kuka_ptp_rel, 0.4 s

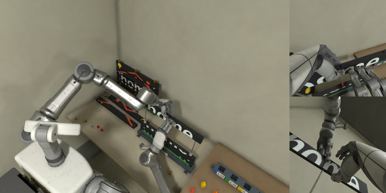R joints 24 49 -46 115 -78 -68 105, 621 -235 326, 99 -14 -1, 1 -1 100, 60, tips 12 13 134, 25 89 135, 6 89 136, -11 89 131. L joints 116 28 -104 95 71 -36 113, 670 -205 339, -7 -45 -89, -99 14 1, 14, tips 16 -33 134, 23 -63 136, 6 -63 135, -11 -46 60. Torso joints 702. Base. Camera -131 -519 1270, 62 39 -68, 56 -83 4

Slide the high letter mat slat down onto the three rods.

R: PTP_REL {A1 -0.35, A2 1.54, A3 -0.52, A4 1.26, A5 0.34, A6 -0.99, A7 0.30}
L: PTP_REL {A1 -0.12, A2 0.07, A3 0.01, A4 0.34, A5 -1.05, A6 -0.08, A7 0.81}
L: GRIP(0.0)
L: SET_index({index_x 0.9, index_y -1.7, index_z 1.7})
SET_torso({t1 -1.0})
